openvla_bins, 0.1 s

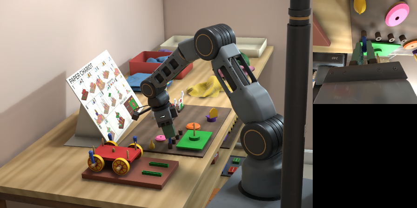R 48 104 1859, 31 89 33, -1 -35 94, 12. Base. Camera 815, -5 -94 -35

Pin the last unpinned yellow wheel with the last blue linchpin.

128 123 126 128 128 128 25 128 128 128
